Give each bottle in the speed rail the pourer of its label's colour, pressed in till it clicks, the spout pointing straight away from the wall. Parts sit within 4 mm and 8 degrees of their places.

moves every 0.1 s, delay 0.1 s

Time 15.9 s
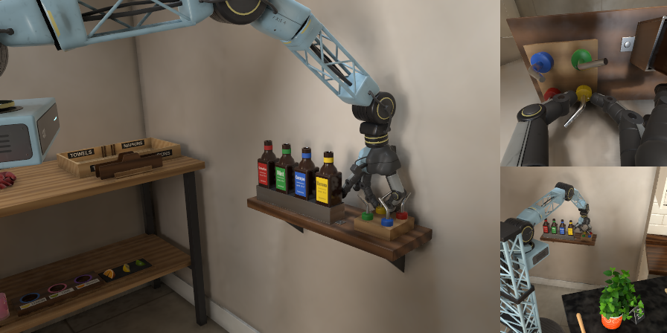C515 R586608533513599508445500584021t500477675i530620660m500521676r470620660e493473484

R500491499t500539478i500492506m500446464r500492506
R500481500i500492506r500492506
R500473500t500534482i500492505m500450470r500492505
R500469499t500530486i500492505m500456477r500492505
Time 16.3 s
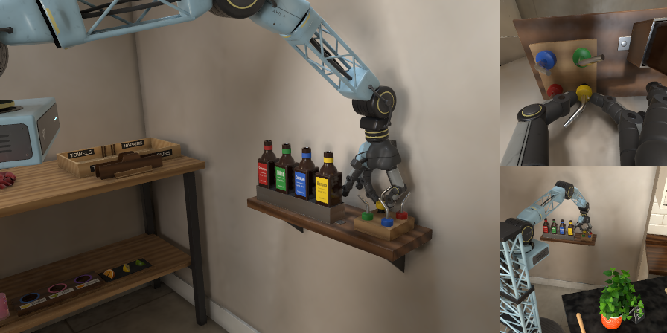C515 R586603533513599509445500584020t500478674i530611667m500521675r470611667e492470483

R500464495500501500500t500525489i500492505m500463482r500492505
R499458489500504500500t500520492i500492505m500470487r500492505
R498452481500507500500t500517493i500492505m500473489r500492505
R498449473500510501500i500493504r500493504
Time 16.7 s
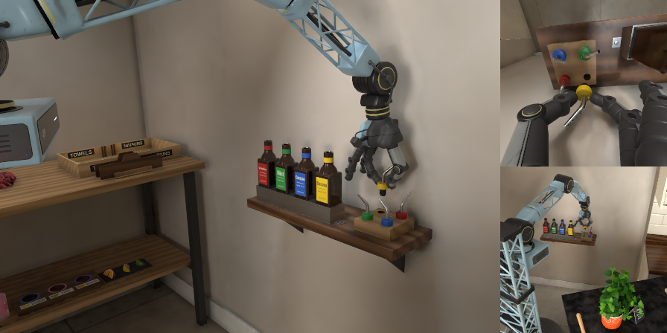C515 R586587530514599508449500586021t500477674i530602673m500521676r470602673e490458481

R498447468500513501500t500522491i500496502m500467485r500496502
R496446466500514501500t500526488i500499500m500461480r500499500e482456489
R493445467500515501500t500530485m500456475
R492445469500517501500t500533483i500500499m500451470r500500499
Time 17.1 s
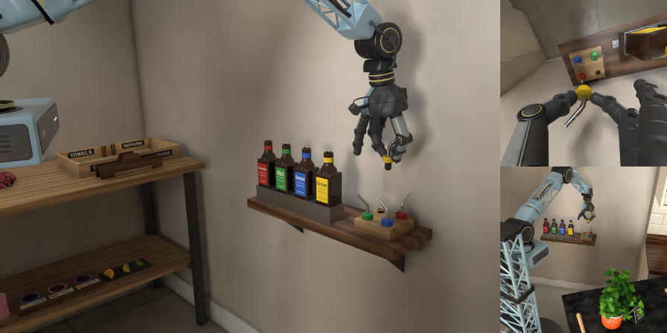C515 R585565517515599506465500594021t500477674i530597676m500521676r470597676e484439475

R489446469499519501500t500537480i500498500m500447465r500498500
R485447471499522501500t500539478m500445462
R477448478499525500500i500498501r500498501
R470453485500528501500
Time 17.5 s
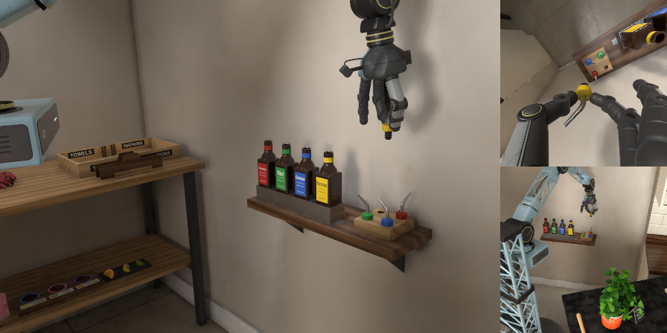C515 R580542504516599501494500600020t500477674i530595676m500521676r470595676e473421471

R463466497500530501500
R458481509499531501500
R453498524499533501500
R453509535499534501500
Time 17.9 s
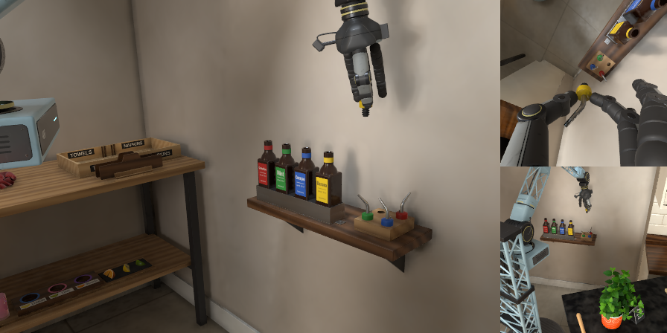C515 R564530504515599495536499593020t500478674i530594676m500521676r470594676e458407476

R461517544499535501500
R471523549500535501500
R484529552500535501500e497530551
R496531553500534501500
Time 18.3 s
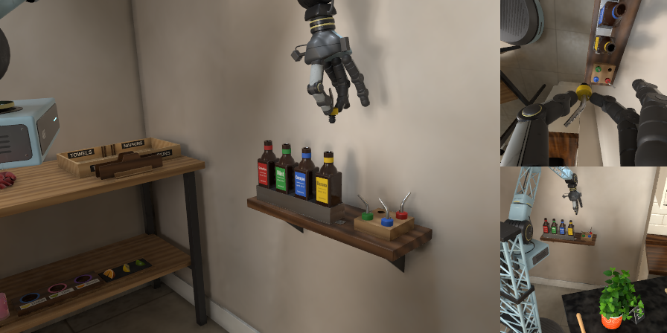C515 R549538522510599488577499563020t500478674i530594676m500521676r470594676e449408493

R506532551500530500500
R511530544500525500500
R510525530500517500500
R507520518500509500500
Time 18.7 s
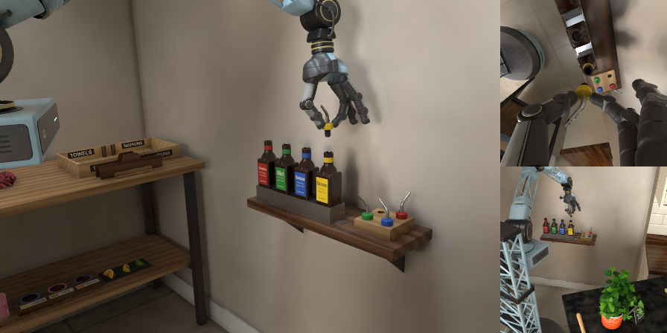C515 R551550542504599484596500527020t500478674i530594676m500521676r470594676e452426511

R503512508501504500500
Rt500537480m500447465
Rt500532483i500496501m500452471r500496501
Rt500528487i500492503m500459477r500492503
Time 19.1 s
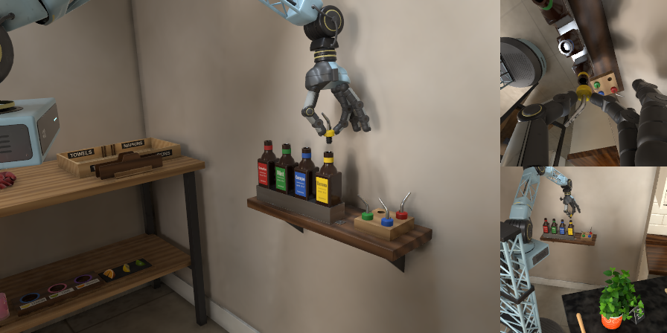C515 R552555545503599484598501521020t500477674i530594676m500521676r470594676e455433515

R500501500t500523490i500491503m500465483r500491503
R500507499t500517493i500496502m500473488r500496502
R499513498500501501500t500517494i500502499m500473489r500502499
R499516498i500506498r500506498
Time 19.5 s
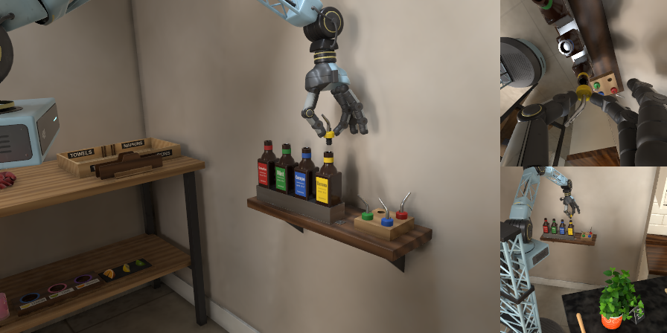C515 R552556545503599485598501522021t500477674i530586679m500521676r470586679e455433515

R500515499
R500514499i500505498r500505498
R500513500
R501512500
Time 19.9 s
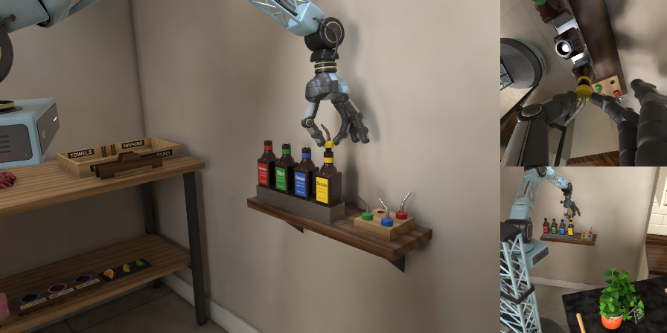C515 R552563544502599485598501521021t500476675i530592677m500521676r470592677e457437515

R500511500
R500511499
R500511499
R500514499t500523491i500501500m500468485r500501500
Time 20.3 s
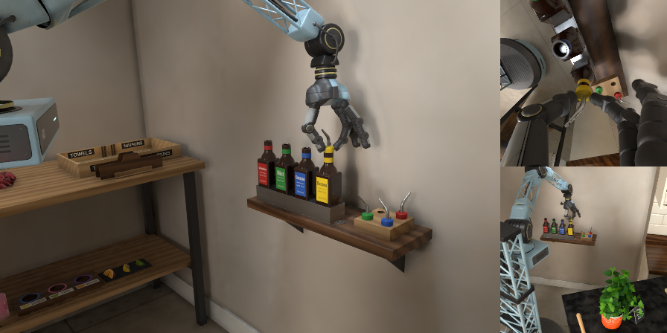C515 R552566544502599485598501521021t500476675i530594676m500521676r470594676e458439516

R500517499t500526488m500461480
R500517499t500530485m500456475
R500515500t500534483m500452471
R500506500t500537480m500448466
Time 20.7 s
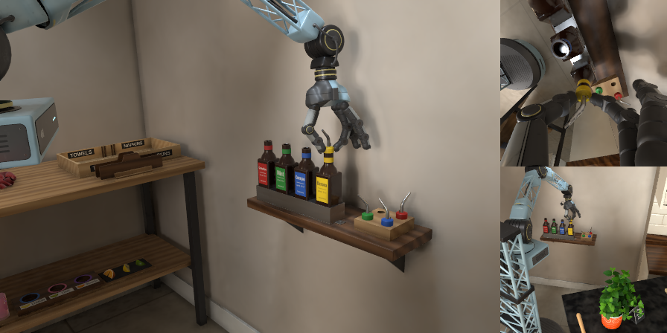C515 R552567544502599485598501521020t500477674i530595676m500520675r470595676e459440516

R500497501t500539479m500446464
R500495501
Rt500537480i500499500m500447465r500499500
Rm500448466
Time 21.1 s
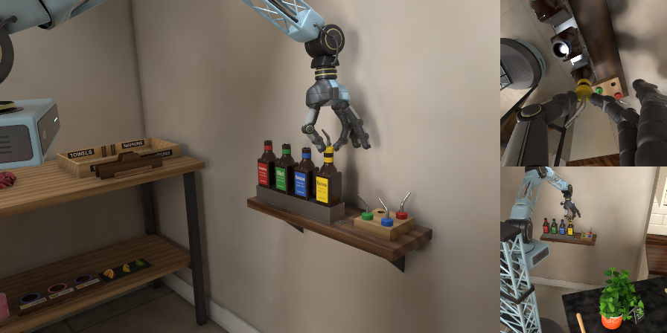C515 R552566544502599485598501521020t500477674i530595676m500520676r470595676e458439516

Rt500538479m500446463
R500497500
Ri500501500r500501500
Rt500522490m500461478
Rt500488500m500509499
Rt500483500m500511498
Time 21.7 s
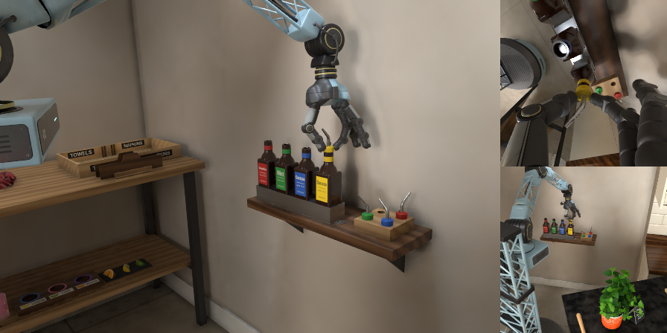C515 R552566544502599485598501521020t500476674i530595676m500520676r470595676e458439516

Rt500480499m500511497
Rt500489500m500514500
Rt500501501m500505503
Rt500507502m500501504
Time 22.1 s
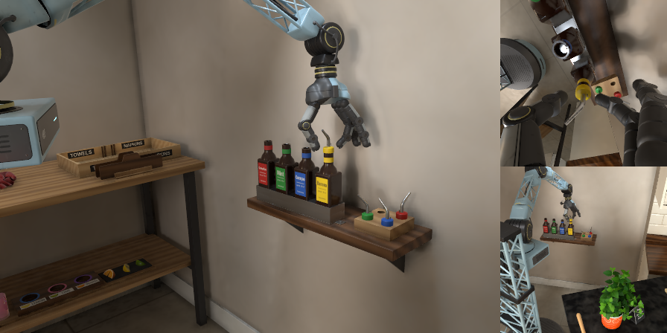C515 R552565544502599485598501521050t500459674i530595676m500533674r470595676e458438516

Rt500508502
Rt500505501m500497502
hold
hold
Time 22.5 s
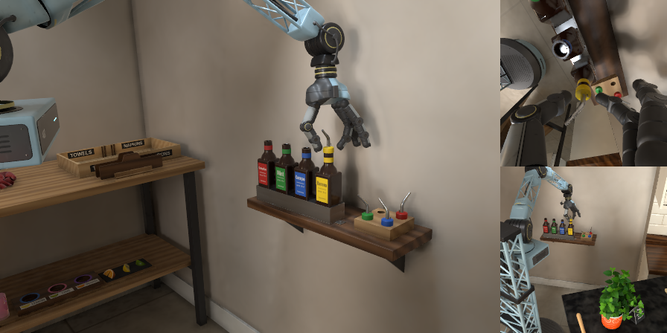C515 R552565544502599485598501521041t500467676i530595676m500532678r470595676e458439516

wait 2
R500491501
R499481503
R497469506
R496463507501498500500
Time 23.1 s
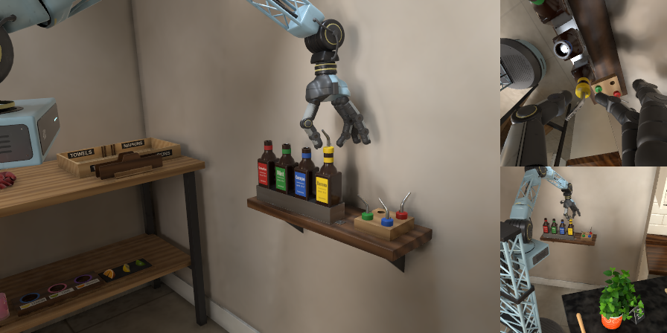C515 R552562545502599485598501521040t500467676i530595676m500531678r470595676e457437515

R496460502501494501500
R497462495501490501500
R501467484502482501500
R506475476503475501500e498473475
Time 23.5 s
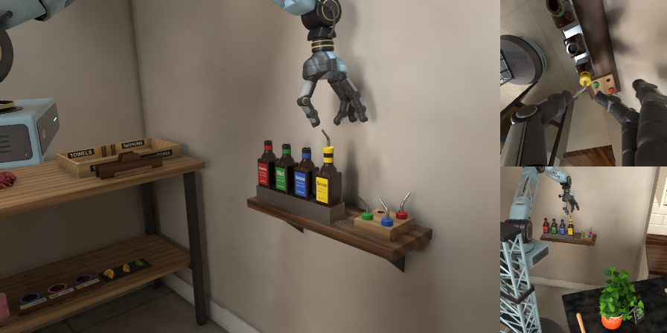C515 R550546546503599486596501528040t500467676i530595676m500531678r470595676e453427511

R515492468503470501500
R523510466503468502500
R529528467502468502500
R532539468502468502500
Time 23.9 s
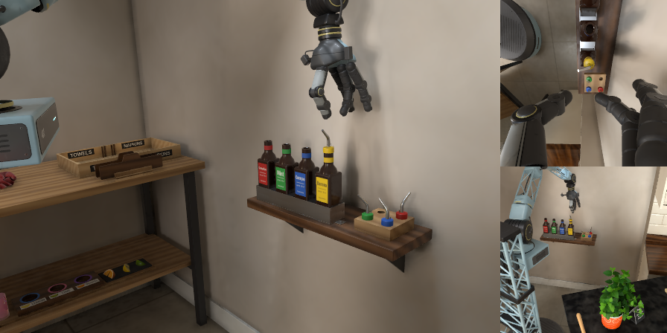C515 R556542534506600492576501565040t500467676i530595676m500531678r470595676e457420500

R531546471502469502500
R531549474502469502500
R529552478502469502500
R527553481502468502500
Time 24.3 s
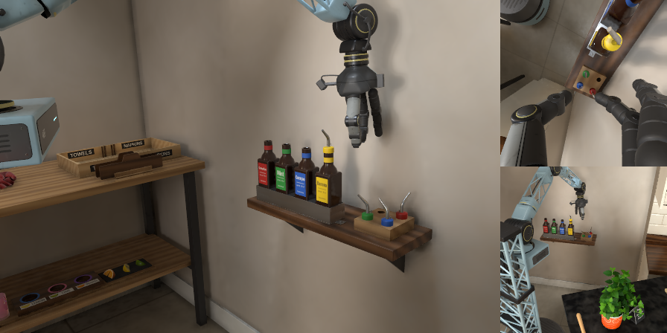C515 R569560522504600497539501592040t500467676i530595676m500531678r470595676e473431489

R523551486501470502500
R520547490501473502500
R513537495501481501500
R507526497500489500500
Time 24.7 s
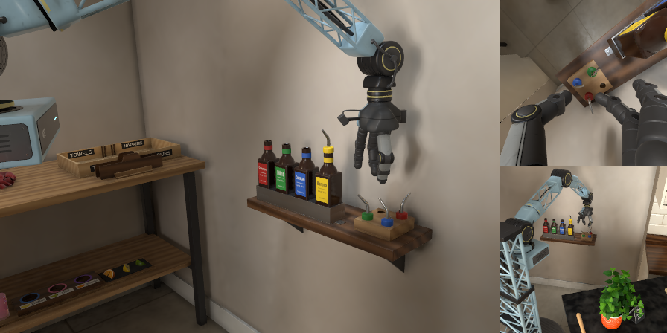C515 R579581516500600500497500600040t500467676i530595676m500531678r470595676e487450480

R502512499
R500504500
hold
hold
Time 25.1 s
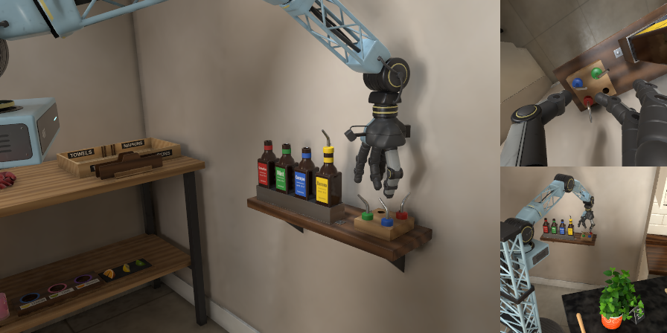C515 R581589515500600500487500599040t500467676i530595676m500531678r470595676e490457479

R502509499i500530481r500530481
R504520498
R505531494
R504533492501500500500i500507494r500507494
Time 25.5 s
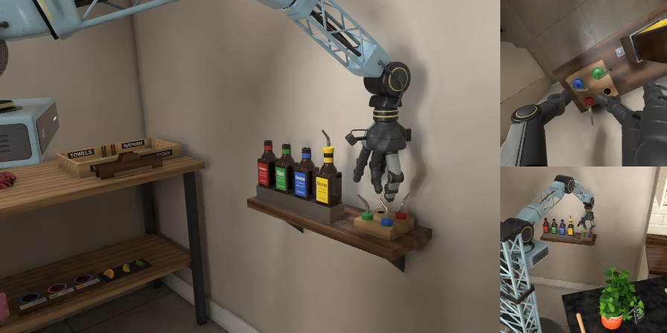C515 R582592515500600500487500599040t500467676i530616664m500531678r470616664e491460479

R503530491i500504496r500504496
R502524493i500503497r500503497
R501518496
R500513499i500504496r500504496
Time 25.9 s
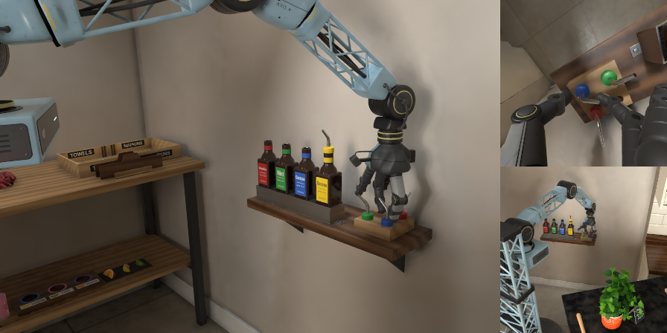C515 R583605512500600501487499599040t500467676i530622660m500531678r470622660e494469478

R500507500
R500504500
Ri500503497
hold
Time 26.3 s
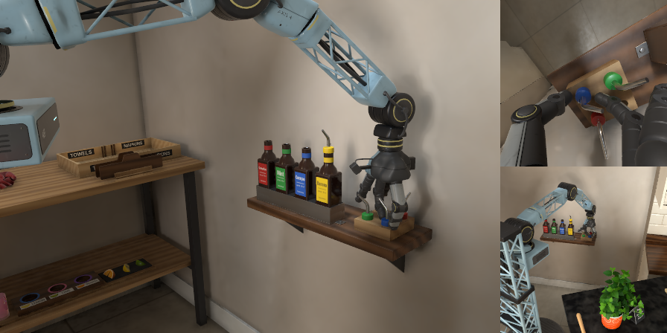C515 R583608511500600501487499599040t500467676i530622660m500530678r470622660e495472477

hold
R500500499t500503500m500497500r500503497
R501499499t500506500m500494500
Rt500509500m500490500
Rt500503499i500503497m500495499r500503497
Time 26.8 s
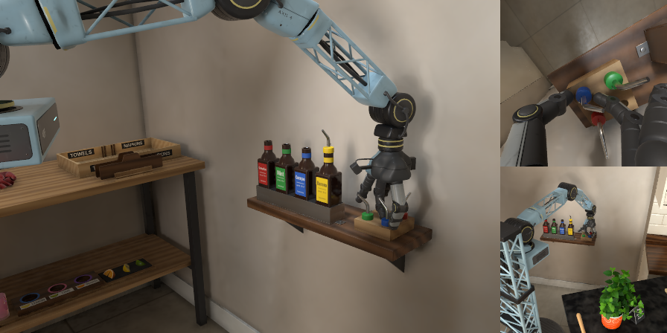C515 R584608511500600501487499599033t500470676i530621660m500527678r470621660e495472477

Rt500516495i500501499m500477491r500501499
Rt500529486i500498502m500458476r500498502
Rt500530486i500495504m500458476r500495504
R500498500t500529487i500493505m500460478r500493505
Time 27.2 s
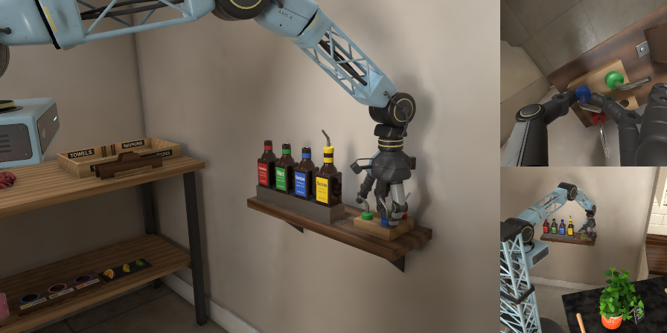C515 R584608511500600501487499599021t500475674i530619662m500520676r470619662e495472477

R500490500i500493506m500459478r500492506e497493505
R500481500t500529487i500492505m500458477r500492506e496486503
R499473500t500530487i500493505m500456476r500492505
R500467498500499500500t500531486i500496502m500455475r500496503
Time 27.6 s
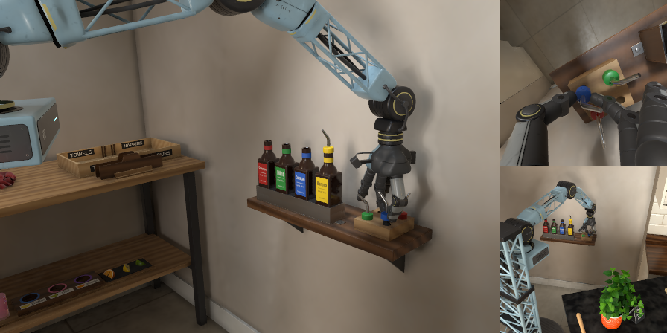C515 R584603512501600501487499599021t500476674i530609670m500521676r470610669e494469478

R500460499500494500500t500531485m500454473
R499453501499488500500t500532485m500453472r500498501
R496445504499476500500t500534483m500450468r500500499
R494440507500466501500m500449467
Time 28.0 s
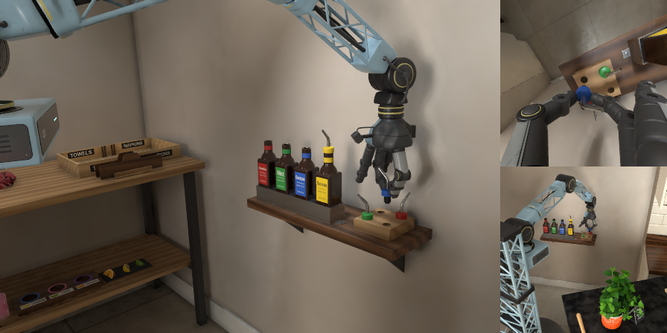C515 R583586511501600500475500597021t500477674i530602674m500521676r470605672e491457476

R490438511500462501500t500535482m500448466r500505496
R485440517499462501500m500447465
R478445527499465500500t500536481m500447464
R472452534500469500500
